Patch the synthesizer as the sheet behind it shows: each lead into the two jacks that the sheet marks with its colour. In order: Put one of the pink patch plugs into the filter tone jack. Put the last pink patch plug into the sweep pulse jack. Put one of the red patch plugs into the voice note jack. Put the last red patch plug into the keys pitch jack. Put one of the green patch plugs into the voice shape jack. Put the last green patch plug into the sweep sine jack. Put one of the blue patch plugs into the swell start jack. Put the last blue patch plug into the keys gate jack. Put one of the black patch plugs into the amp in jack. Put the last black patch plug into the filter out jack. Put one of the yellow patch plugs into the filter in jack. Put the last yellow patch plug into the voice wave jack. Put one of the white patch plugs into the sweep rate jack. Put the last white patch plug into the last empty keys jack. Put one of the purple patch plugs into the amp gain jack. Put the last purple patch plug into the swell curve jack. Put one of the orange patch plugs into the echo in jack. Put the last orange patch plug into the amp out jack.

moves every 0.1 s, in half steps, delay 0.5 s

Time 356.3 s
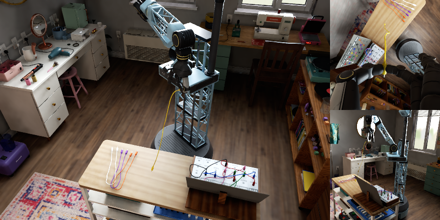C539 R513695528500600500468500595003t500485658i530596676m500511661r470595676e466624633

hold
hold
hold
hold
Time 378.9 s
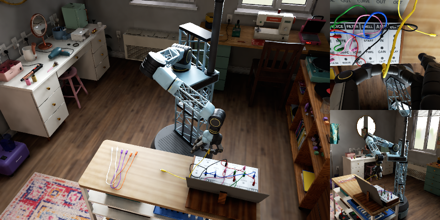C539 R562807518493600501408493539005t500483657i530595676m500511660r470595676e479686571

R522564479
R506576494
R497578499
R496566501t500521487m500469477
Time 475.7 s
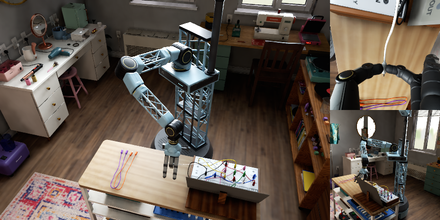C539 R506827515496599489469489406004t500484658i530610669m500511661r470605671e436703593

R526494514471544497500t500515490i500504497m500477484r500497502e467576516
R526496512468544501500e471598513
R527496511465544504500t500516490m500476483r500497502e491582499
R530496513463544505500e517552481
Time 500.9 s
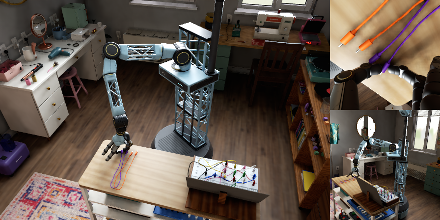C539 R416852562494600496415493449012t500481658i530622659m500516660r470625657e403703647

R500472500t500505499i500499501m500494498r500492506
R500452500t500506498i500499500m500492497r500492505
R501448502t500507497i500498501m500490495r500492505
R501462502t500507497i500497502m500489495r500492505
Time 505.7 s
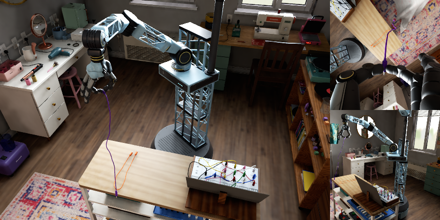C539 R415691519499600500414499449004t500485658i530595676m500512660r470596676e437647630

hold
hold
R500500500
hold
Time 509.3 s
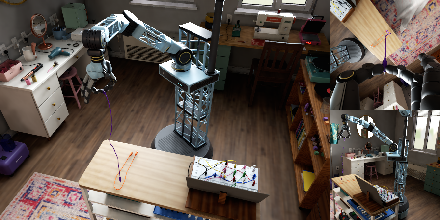C539 R415691519499600500414499449004t500485658i530595676m500512660r470596676e437647630

hold
hold
hold
hold
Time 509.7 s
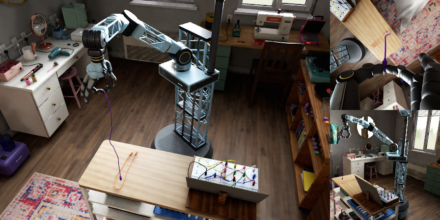C539 R415691519499600500414499449004t500485658i530595676m500512660r470596676e437647630

hold
hold
hold
hold
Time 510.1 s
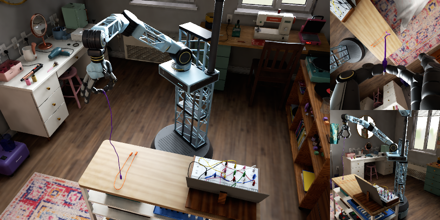C539 R415691519499600500414499449004t500485658i530595676m500512660r470596676e437647630

hold
hold
hold
hold
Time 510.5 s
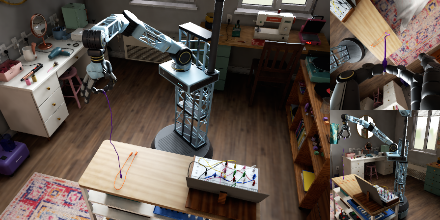C539 R415691519499600500414499449004t500485658i530595676m500512660r470596676e437647630

hold
hold
hold
hold
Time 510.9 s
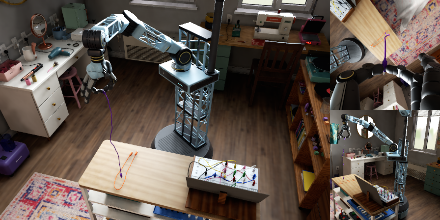C539 R415691519499600500414499449004t500485658i530595676m500512660r470596676e437647630

hold
hold
hold
hold
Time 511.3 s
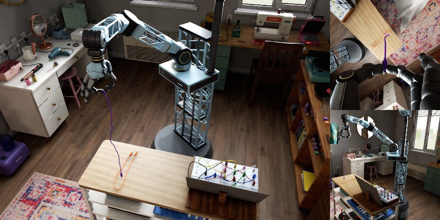C539 R415691519499600500414499449004t500485658i530595676m500512660r470596676e437647630

hold
hold
hold
hold
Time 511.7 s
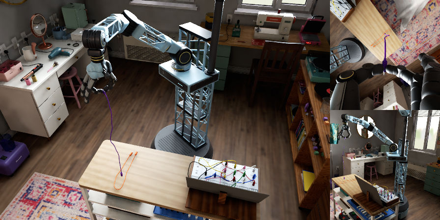C539 R415691519499600500414499449004t500485658i530595676m500512660r470596676e437647630

hold
hold
hold
hold
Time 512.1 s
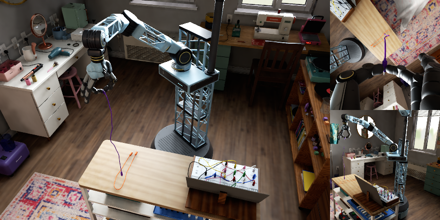C539 R415691519499600500414499449004t500485658i530595676m500512660r470596676e437647630

hold
hold
hold
hold
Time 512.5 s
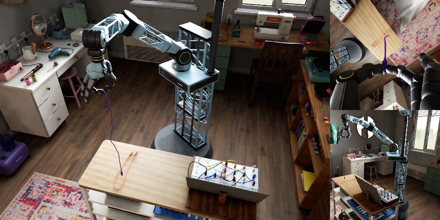C539 R415691519499600500414499449004t500485658i530595676m500512660r470596676e437647630

hold
hold
hold
hold
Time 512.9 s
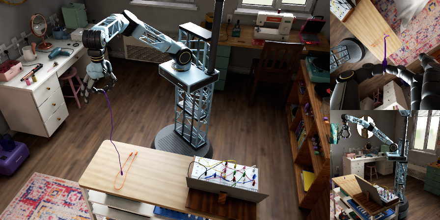C539 R415691519499600500414499449004t500485658i530595676m500512660r470596676e437647630

R507500502
R516500503
R534500507
R555502510
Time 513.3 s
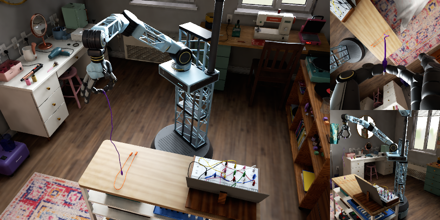C539 R415691519499600500414499449004t500485658i530595676m500512660r470596676e437647630

R569502514
R577500515499500498500
R579502514
R577502515
R577502515e519474517
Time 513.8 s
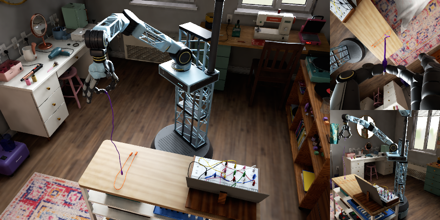C539 R419692519499600500414499449004t500485658i530595676m500512660r470596676e437646631

R579502514e522474513
R579502514e519476512
R577502515
R577502515
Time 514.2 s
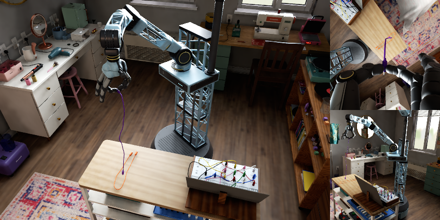C539 R436693523499600500414499449004t500485658i530595676m500512660r470596676e440639638

R577504515
R574510512
R566524512
R548550508
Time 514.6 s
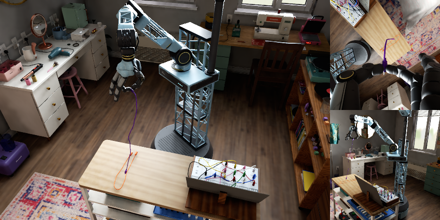C539 R451693525499600500414499449004t500485658i530595676m500512660r470596676e444635640

R534574507e494508496
R532600508e488512491
R540616511e486516486
R552620513499504498500e491516480
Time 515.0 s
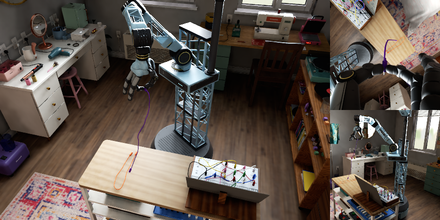C539 R468694528499600500414499449004t500485658i530595676m500512660r470596676e447631642

R561616516499508498500
R566612517500508500500
R568612518498508501500
R566612517497510499500
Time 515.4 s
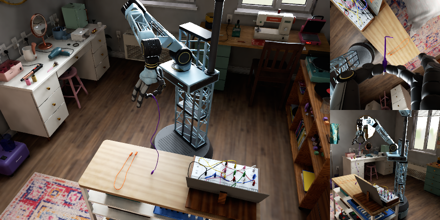C539 R477710530500600500414500449004t500485658i530595676m500512660r470596676e447632641

R566612517499510498500
R566610517499510498500e517520445
R561604516499510498500
R538564512
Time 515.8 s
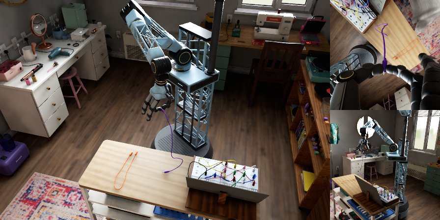C539 R491738533499600501411500454004t500485658i530595676m500512660r470596676e446636633

R513522506
hold
hold
hold
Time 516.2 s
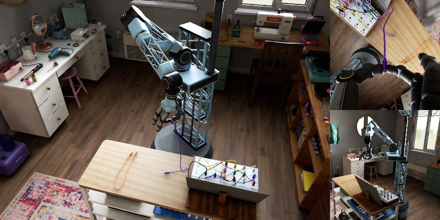C539 R503760536500600501409500460004t500485658i530595676m500512660r470596676e448640624

hold
R526546508500504500500
R554594515500508500500
R569616516500510500500
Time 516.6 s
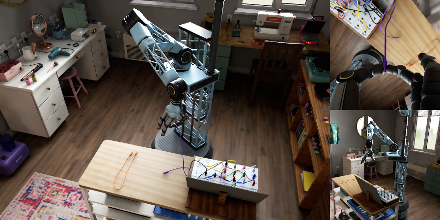C539 R508768538500600500407500462004t500485658i530595676m500512660r470596676e450642619

R569612516498510501500
R566612519498510501500t500517488m500474482r500499501
R566612519497510499500
R564608518493510498500
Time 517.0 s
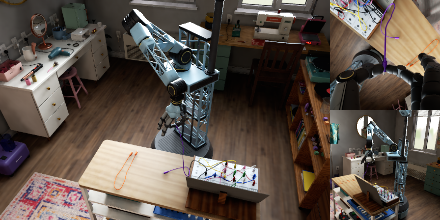C539 R512775539500600501407501464004t500485658i530595676m500512660r470596676e452645613

R557596518489510498500e563530439
R541564513482508496500e568496465
R522530507479504495500e560470489
R512512504477504495500
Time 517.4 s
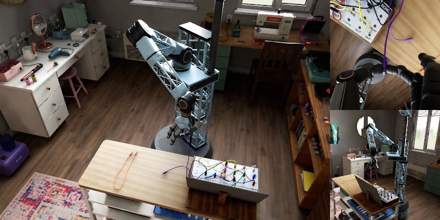C539 R525796542500600501405500470004t500485658i530595676m500512660r470595676e458653600

R510512505479504495500
R510514505479504495500
R508510504477504495500
R505506502475504496500e435552498
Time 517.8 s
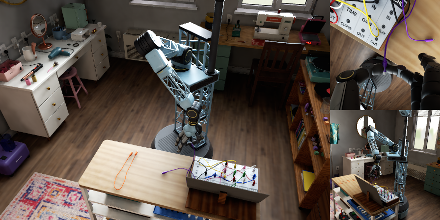C539 R537817545502600491403500477004t500485658i530595676m500512660r470595677e474657587

R507504502475504494500e417572500
R506504500473504495500e413586499
R508504499466504495500
R510508499461504493500
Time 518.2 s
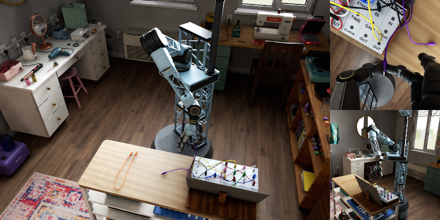C539 R539820545504597478402500480004t500485658i530595676m500512660r470595677e476656586

R511510500459502491500
R511510500455502493500
R511510500453500493500
R511512500450500492500
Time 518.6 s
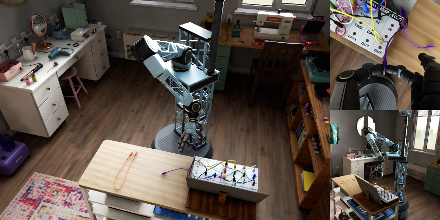C539 R540821546506592461402499482004t500485658i530595676m500512660r470595677e462669586

R511514500449500493500
R513516502447502494500
R513516500445502494500
R511518496444500492500
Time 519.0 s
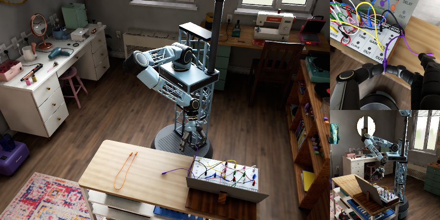C539 R543822545510574433401499484004t500485658i530595676m500512660r470595677e448699583

R510520492444500492500
R508526480449502495500
R503530467460502495500
R500528458473500497500
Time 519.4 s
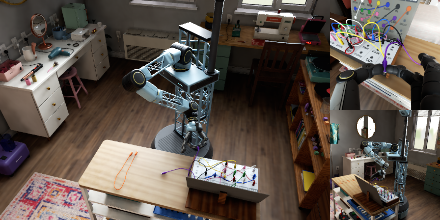C539 R546824544513544411401499485004t500485658i530595676m500512660r470595677e448728581

R497524456
R498518465
R498512477500500500500
R499506490
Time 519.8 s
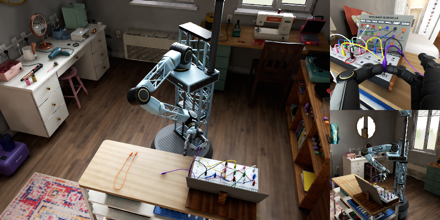C539 R549827540514509401401498485004t500485658i530595676m500512660r470595677e455750579

hold
R500500500
hold
hold
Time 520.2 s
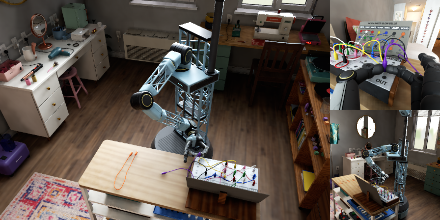C539 R548832532515500401401498485004t500485658i530595676m500512660r470595677e456753579

R499504503
R499508504502500499500
R500508506
R500508506501500497500
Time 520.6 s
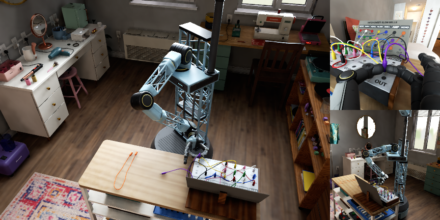C539 R548832531515500401401498485004t500485658i530595676m500512660r470595677e456753579

R501508502
R501506496
R502506493
R500506494
Re507498495
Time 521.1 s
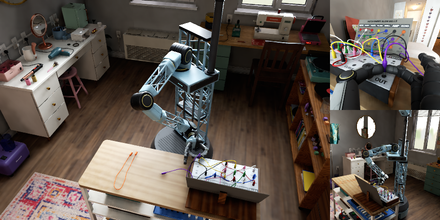C539 R548834532515501401401499485004t500485658i530595676m500512660r470595677e456754579

R500502500
R500504500
R501504502
R501506502
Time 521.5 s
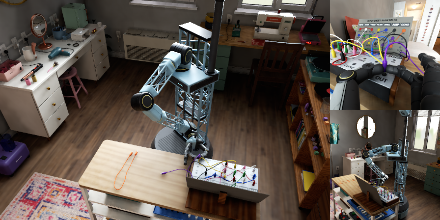C539 R548835532515501401401500485004t500485658i530595676m500512660r470595677e457755579

R500508500
R500510500
R501508502
hold
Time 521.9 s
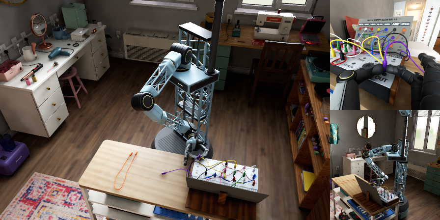C539 R548836531515501401401500485004t500485658i530595676m500512660r470595677e458755579

hold
R500504500
R500502500
hold
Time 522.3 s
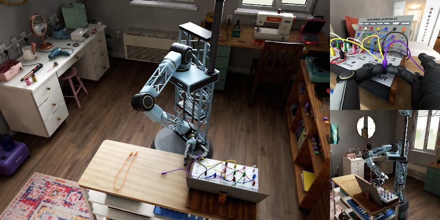C539 R548837531515501401401500485004t500485658i530595676m500512660r470595677e458756579

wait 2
Rt500513491m500479487
Rt500505497m500492496
Rt500499500m500500501
Rm500501500
Rt500499500
Rt500498500m500501500
Rt500496500m500503500
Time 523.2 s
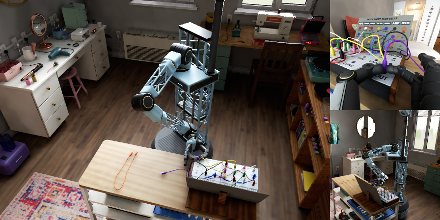C539 R548837531515501401401500485004t500485658i530595676m500512660r470595677e458756579

Rt500493500i500510495m500508500r500510495
Ri500517491m500508499r500517491
Ri500517490m500505500r500521487
Ri500516489r500518487
Ri500514490r500512490
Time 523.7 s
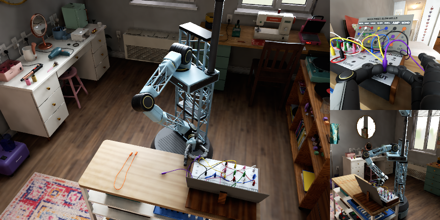C539 R548837531515501401401500485007t500483658i530595676m500513661r470595677e458756579

Ri500510492r500508493
R500500500504500501500i500506495r500505496
R500498500510500503500
R500496500520502503500
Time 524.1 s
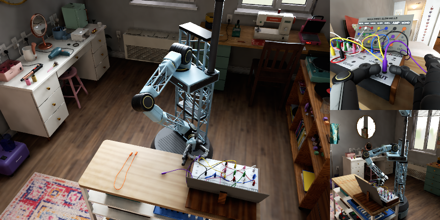C539 R548837531515501401401500485020t500478658i530610669m500521660r470610668e458756579

R499496498532502506500
R499496498541502507500
R501496497545502507500
R501496497547502507500
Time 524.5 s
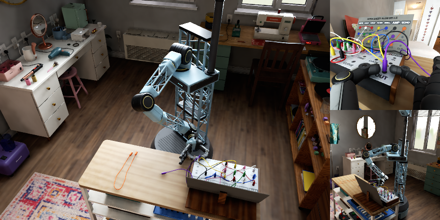C539 R548837531515502401401500485021t500477658i530623658m500521661r470623658e458755579

R499494498548500508500
R499494498548500508500
R501496497548500508500
R501496497548502508500
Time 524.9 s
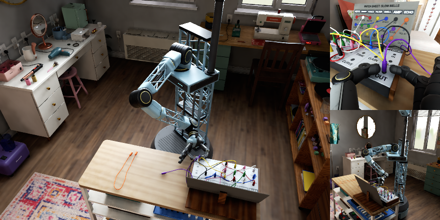C539 R548837531512527404401499487021t500477658i530624657m500521661r470624657e453741578

R499494498548502508500
R499494498548500508500
R501496496546500509500
R501496496541500509500
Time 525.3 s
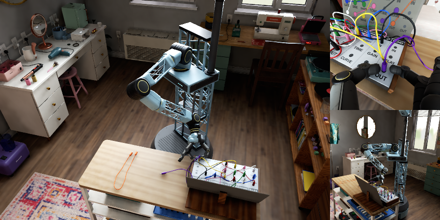C539 R548837531510554417401498487021t500477658i530624657m500521661r470624657e453726577

R501496496539502507500
R499496496537502508500
R498496494534500507500e557446492
R500496494532500508500e530480494
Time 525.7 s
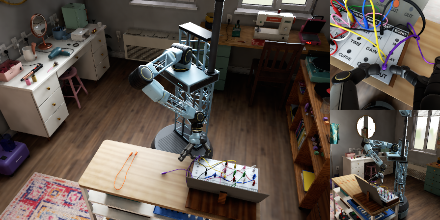C539 R548837531505579439401497488021t500477658i530624657m500521661r470624657e459704575

R497496492532500508500e502514495
R499498496537500508500e491534493
R497500499534500507500
R500500500525500504500
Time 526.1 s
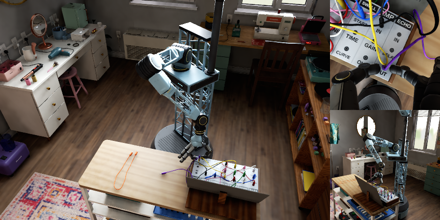C539 R548837531500594466401495487021t500477658i530624657m500521661r470624657e475684573

R500500500513500502500
hold
hold
hold
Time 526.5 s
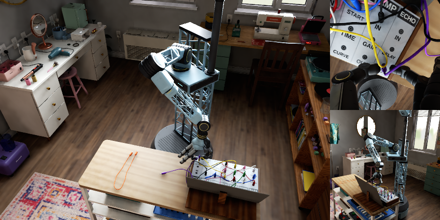C539 R548836531496599487401494486021t500477658i530624657m500521661r470624657e475687572

hold
hold
R500502500
Rt500502500m500497500
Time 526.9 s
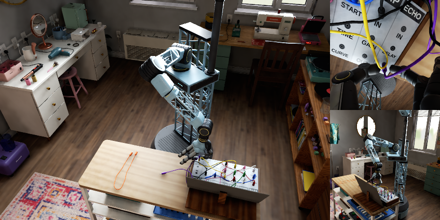C539 R548836531494600499401494485021t500477658i530624657m500521661r470624657e475690570

Rt500505500m500494500
Rt500505500
Rt500504500m500494500
Rt500504500m500494500
Rt500499499m500494499
Rt500506496i500497502m500488493r500497502
Rt500513491i500493506m500478484r500493506
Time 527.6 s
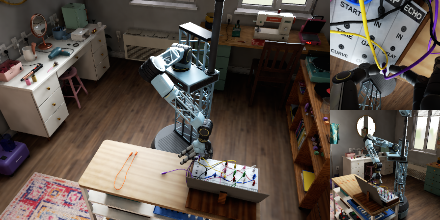C539 R548837531494600499401494485015t500479658i530624657m500517661r470624657e475691570

Rt500520487i500492506m500471477r500492506
R500496500i500492506m500472479r500492506
R500492500t500520488i500492506m500471479r500492506
R500484500i500492505r500492505
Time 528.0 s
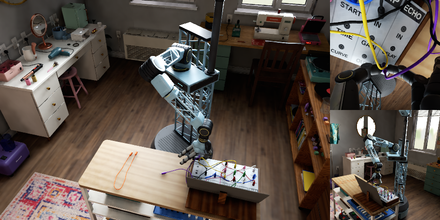C539 R548836531494600499401494485009t500481659i530624657m500514661r470624657e475691570

R498480501i500492505r500492505
R498480501i500492505m500470478r500492505
R503486501i500492505r500492505
R510488499501504502500t500520488i500492505m500469478r500492505
